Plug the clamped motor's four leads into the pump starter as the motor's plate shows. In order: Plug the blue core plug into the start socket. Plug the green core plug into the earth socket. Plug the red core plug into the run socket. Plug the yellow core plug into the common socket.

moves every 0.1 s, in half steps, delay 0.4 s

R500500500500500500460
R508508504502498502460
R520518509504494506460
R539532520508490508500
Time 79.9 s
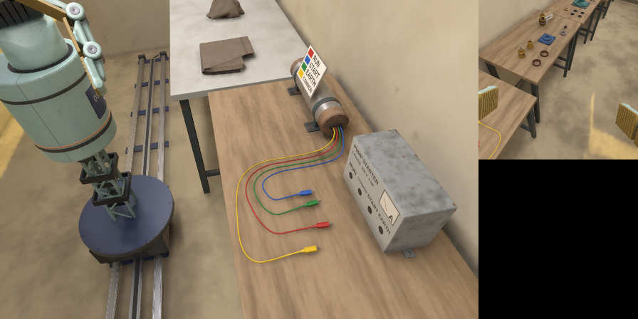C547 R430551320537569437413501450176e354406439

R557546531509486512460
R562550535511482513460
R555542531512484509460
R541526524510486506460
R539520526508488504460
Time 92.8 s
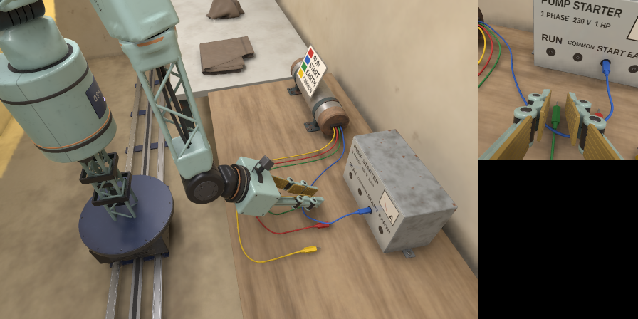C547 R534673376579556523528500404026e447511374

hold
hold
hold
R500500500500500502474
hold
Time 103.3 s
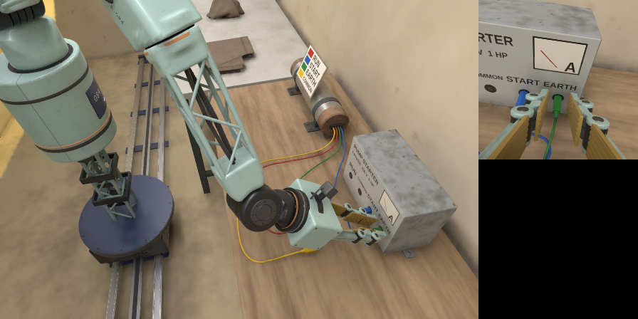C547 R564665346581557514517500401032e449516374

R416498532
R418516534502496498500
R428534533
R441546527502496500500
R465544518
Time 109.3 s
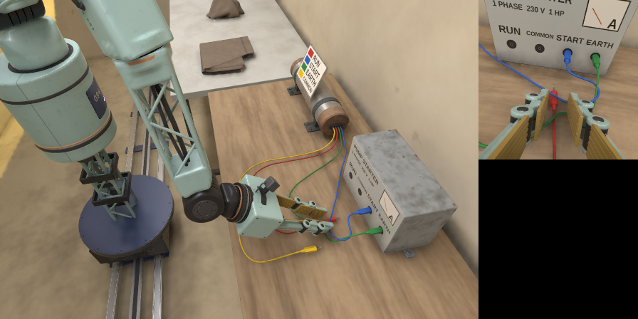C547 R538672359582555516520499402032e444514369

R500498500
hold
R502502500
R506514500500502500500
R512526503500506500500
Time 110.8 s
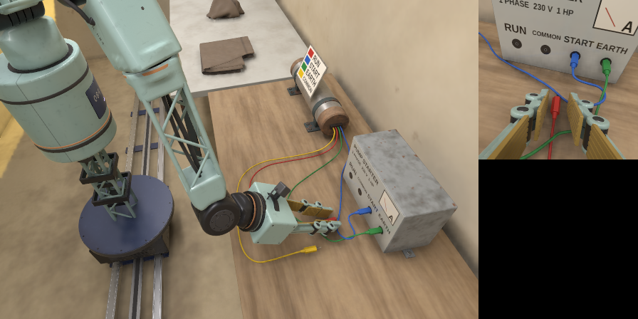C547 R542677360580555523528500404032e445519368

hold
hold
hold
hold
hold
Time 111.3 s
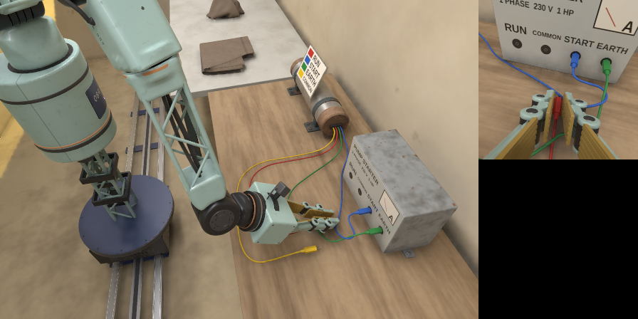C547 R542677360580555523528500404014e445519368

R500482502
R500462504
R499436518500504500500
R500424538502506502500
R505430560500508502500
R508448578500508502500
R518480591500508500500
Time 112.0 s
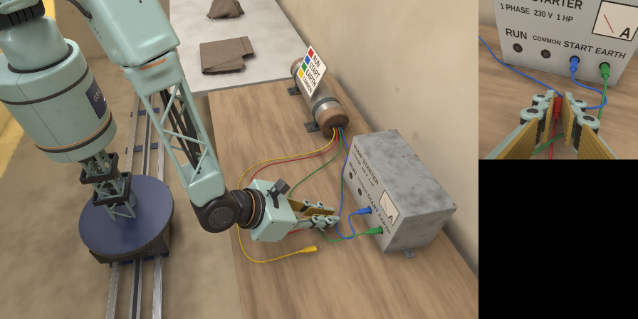C547 R542673361580555523528499404013e444516369

R524504591502508500500
R533526574502506500500
R536538552
R529534527500500498500
R520524511
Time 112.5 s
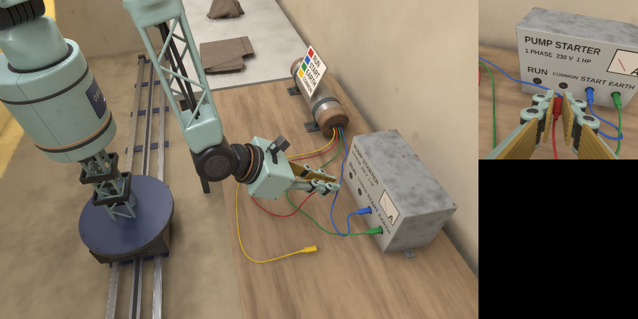C547 R544658377581556516520499402013e448498384

hold
R502502502
hold
hold
R502500500
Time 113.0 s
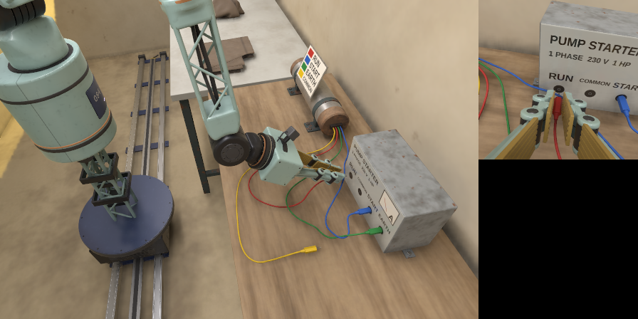C547 R551665389582556514517500401013e458504393

R504500500500498502500
R508500500500498504500
R510500500
R512498501
R512500503
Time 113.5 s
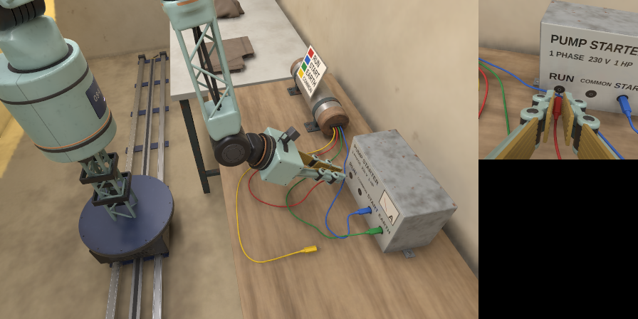C547 R552666390582556514517500401013e458505393

R510500502
R510500500
R510500500
R512500501
R514500501
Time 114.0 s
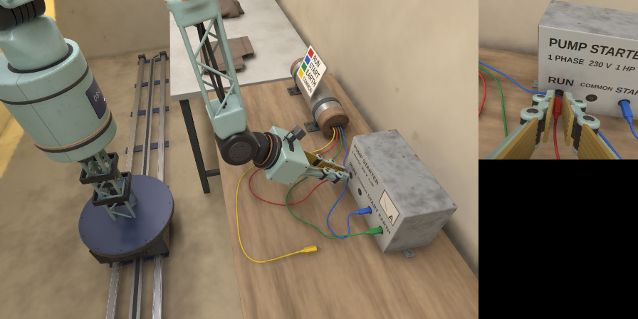C547 R554666390581557515518500402013e459504395

R514500501
R516500501
R518500503
R520500503
R520498503
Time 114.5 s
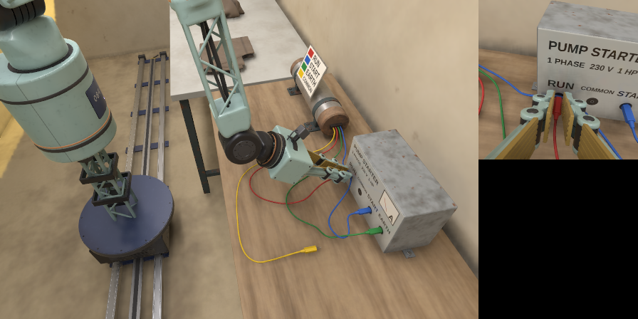C547 R556666390580557515518500402013e460504396

hold
hold
R520498503
R522498503
R524498503
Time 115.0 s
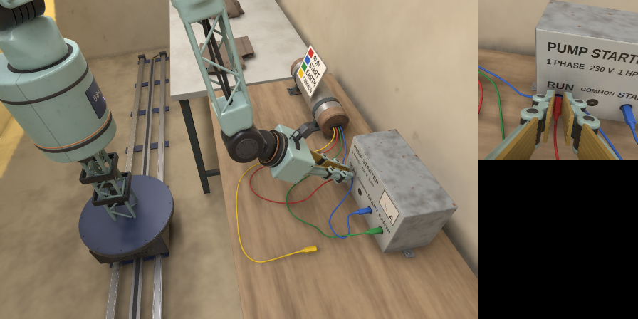C547 R557666390580559515518500402013e460504396

R524498503
R526500503
hold
hold
R516500501
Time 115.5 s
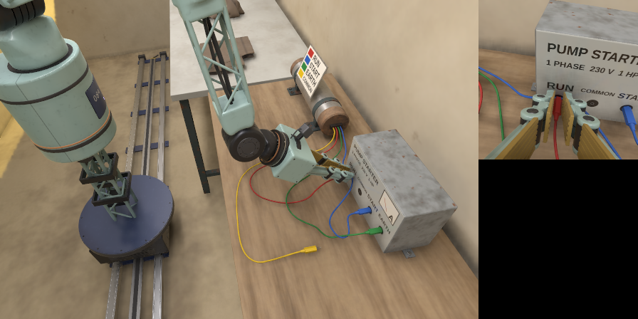C547 R558666391579559515518500402013e460504397

R506500500
R502500500
R498500500
R498498500
hold
hold
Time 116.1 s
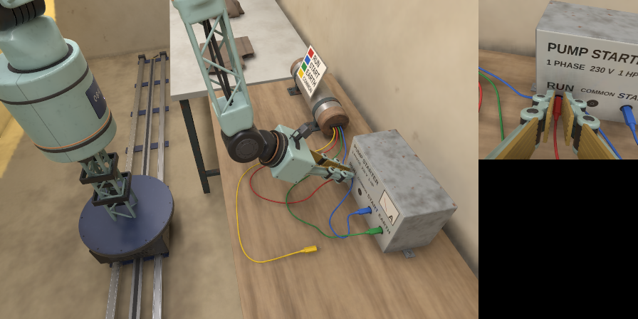C547 R558666391581558514518500402013e460504397

R488498497
R478498497
R472500497
R476500497
R488500497500498500500
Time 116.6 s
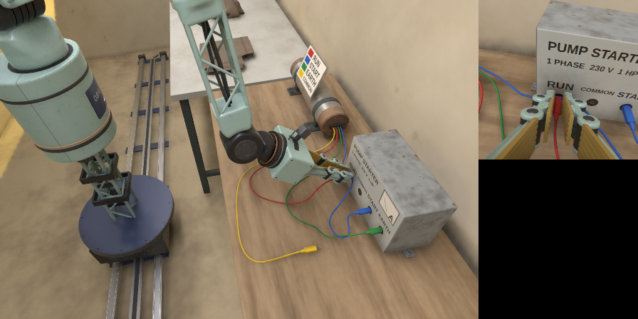C547 R557666390581557515518500402013e460505396

hold
R500500500
hold
hold
R506500502
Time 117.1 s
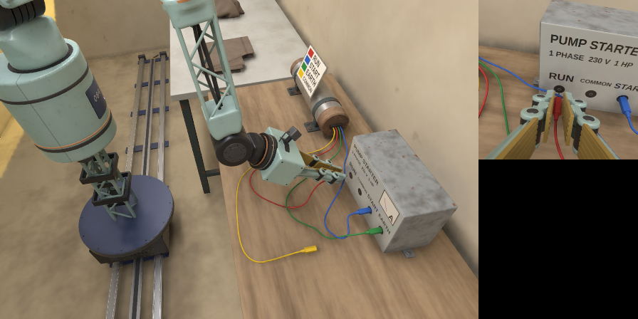C547 R552666390581557515518500402013e458504393

R510500502
R512500503
R510498502
R510500502
R510500500
R510500500
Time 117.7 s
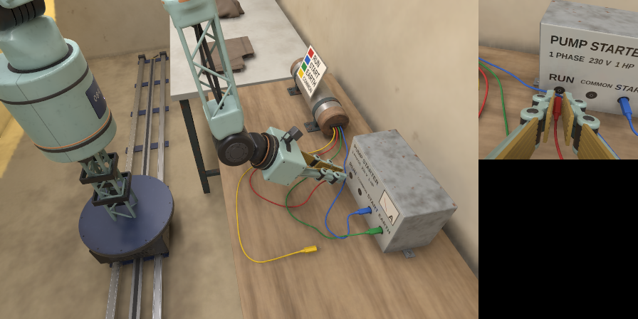C547 R553666390581557515519500402013e458504394

R512498503
R512500503
R514500503
R514500503
R518500503
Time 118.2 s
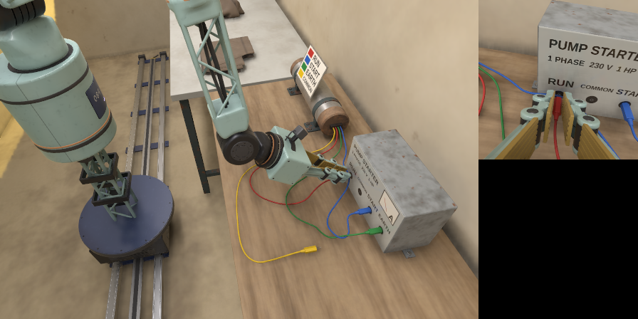C547 R555666390581557515519500402013e459504395

R520500503
R522500503
R524498503
R526498503
hold
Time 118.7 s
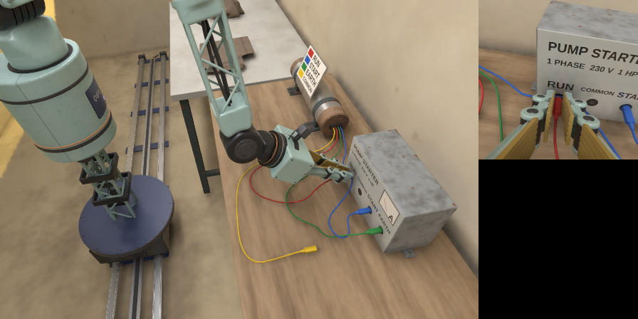C547 R557666390580558515518500402013e460504396

R526498503500500494500
hold
hold
R518498503
R512498501
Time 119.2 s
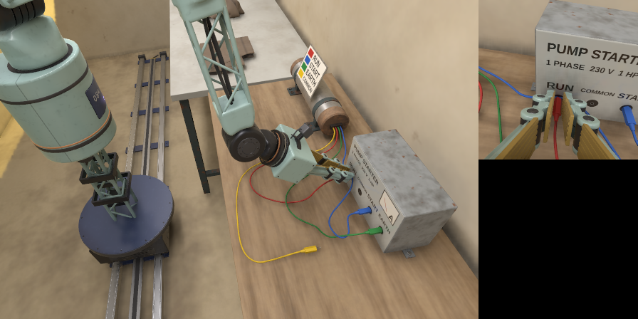C547 R558666390579559515518500402013e460504397

R506500500
R500500500500498496519
R500500500
hold
hold
hold
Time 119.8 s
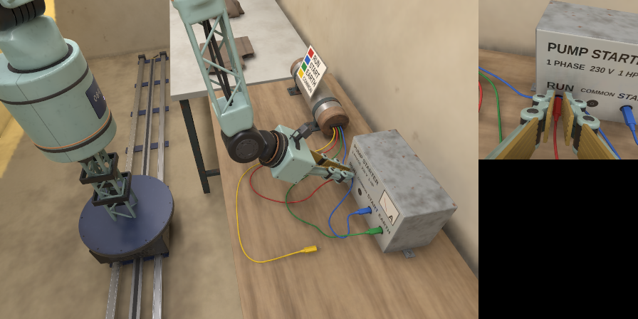C547 R558666390580558515518500402013e460504396

hold
hold
hold
R498500498
R496498498
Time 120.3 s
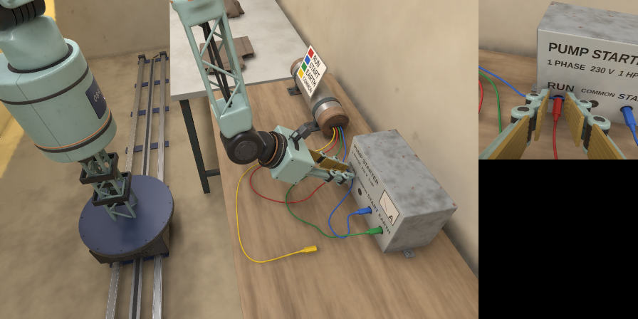C547 R558666391581557515519500402031e460505396

R496498498
R494496498
R494494498
hold
R498498500
hold
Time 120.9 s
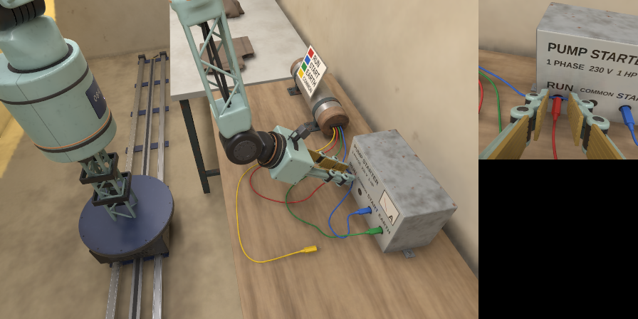C547 R557666390581557515519500402032e460505395

hold
R502506500502502498500
R502510502502504496468
R502508502500504496500
hold
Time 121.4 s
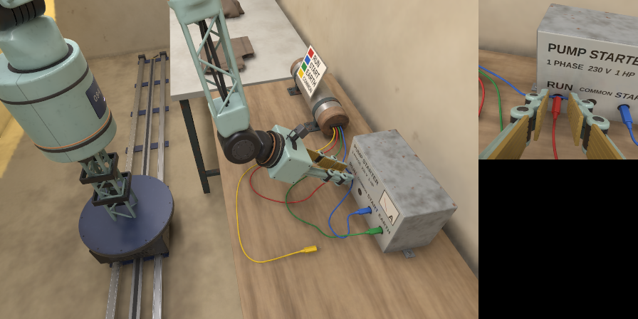C547 R556665390581557515518500402032e459504395

hold
hold
hold
hold
hold
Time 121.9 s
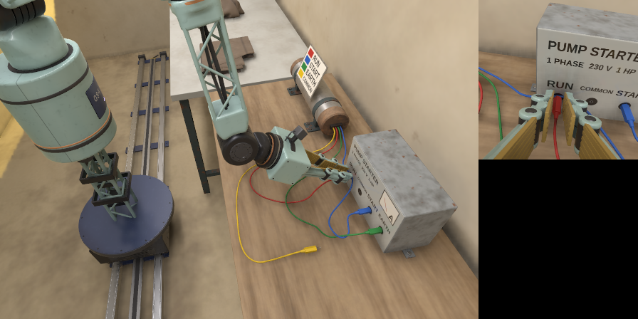C547 R556666390582555514516500401014e460506395

R502500500
R506500500
R510500502
R512500503
R516500503
R518500503
R520500503
hold
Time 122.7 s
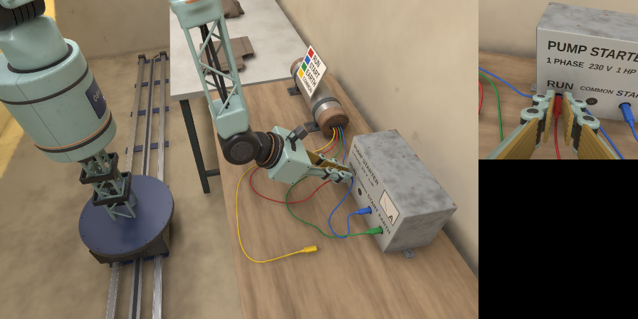C547 R556666390582556514516500401013e460505396

hold
R516500501
hold
R512500501
R502500500
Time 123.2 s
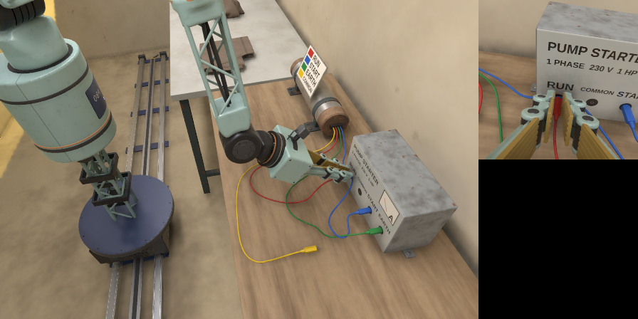C547 R557666391581556514516500401012e460505396

R490500498
R478500497
R464502494500498508500
R454502494497498524500
R454504494496498536500
R454510494494500542500
R460508492494500536500
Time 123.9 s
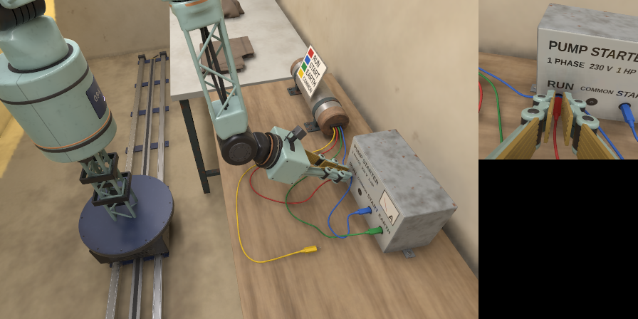C547 R556666390583554513516500401012e460506395

R472506495495500524500
R486504495
hold
hold
hold
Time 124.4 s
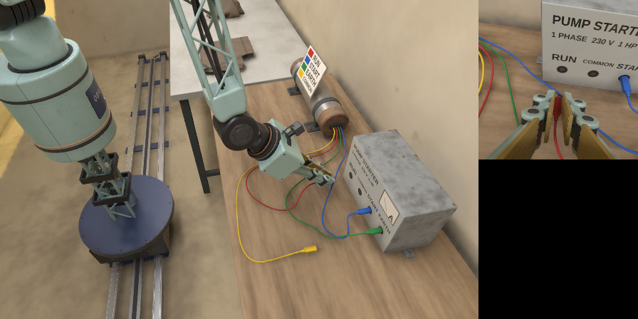C547 R544668388567574512517501401011e456494398

R500498500
R504492502500500494500
R510488502503500484500
R522488503505500474500
R532490503506500466500
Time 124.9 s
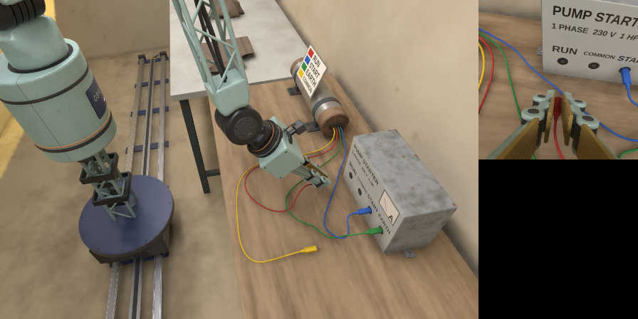C547 R542669388563577511517500401011e456492399

R534494506506500466500
R528498503505500470500
R520502501503500480500
R512502503
R506500502
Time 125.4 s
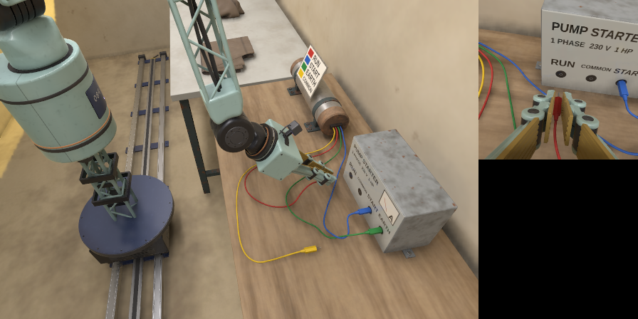C547 R547666389574566512516500401011e456497396

hold
hold
R504500502500500504500
R508500502500500508500
R510500502500498510500
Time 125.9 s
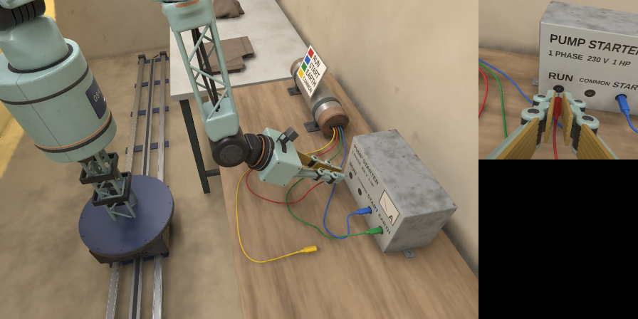C547 R551666389583555514516500401011e458505393

R510498500
R512498501
R512498503
R510500502
R510500500
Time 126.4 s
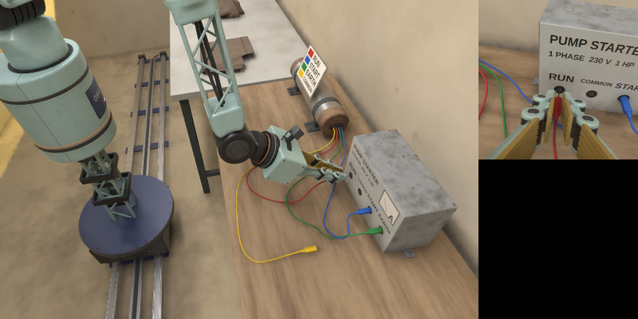C547 R553666390580559514517500401011e458503395

R512500501
R512500503
R514500503
R514500503
R518500503
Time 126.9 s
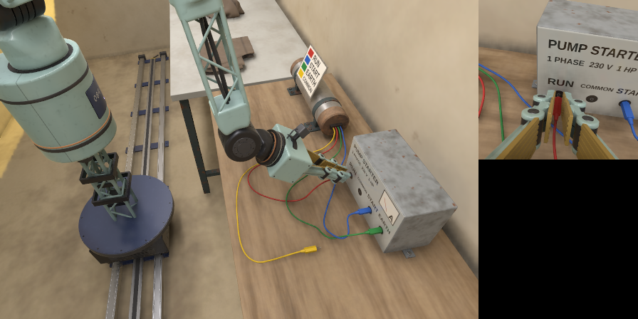C547 R556666390579559514517501401011e459503396

R520500503
R522500503
hold
R516500503
hold
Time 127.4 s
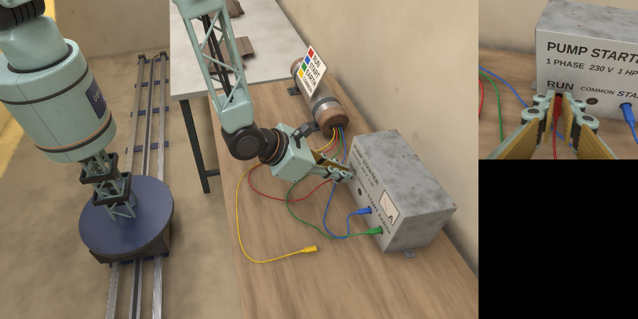C547 R557666390579560514517501402011e460503397

hold
R510500500
R504500500
R500500498
R498500500
R498500500
hold
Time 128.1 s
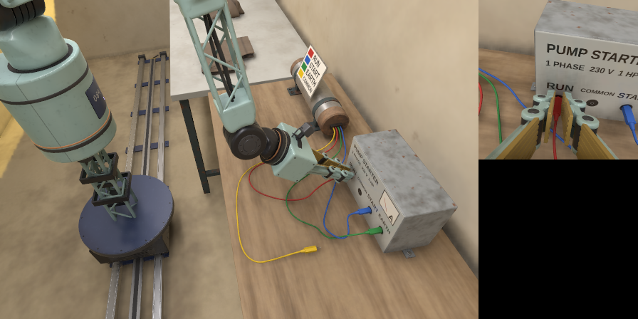C547 R558666391579560514517501401011e460503398

hold
R498500500500500500520
hold
R500500500
R500498498
R498490498
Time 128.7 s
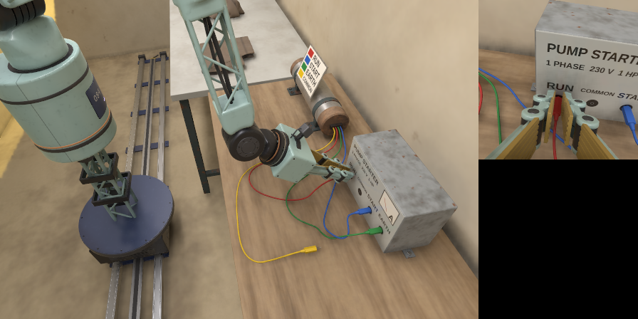C547 R558666391580559514517500401011e460504397

R490482492
R475472477
R460468456
R449472438500500498500
R445480427500502498500
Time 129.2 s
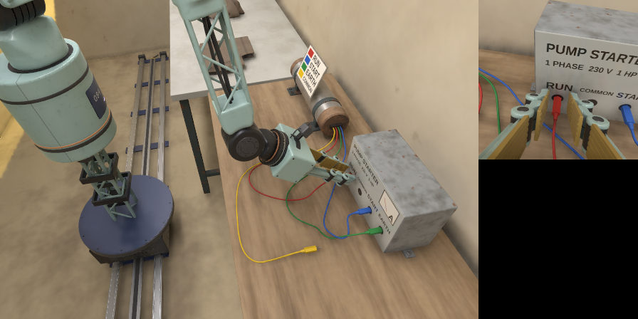C547 R557665390580559514517500401032e460503397

R446490421
R444494417502500498500
R444502413502502498500
R446508415500502498500
R448514418500502498500
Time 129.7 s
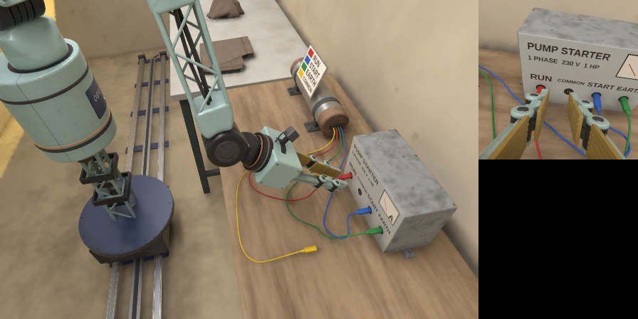C547 R548659380580558513516500401032e450496388

R448520418500502498500
R453528424500502498500
R461534434500502498500
R474536459
R487528479
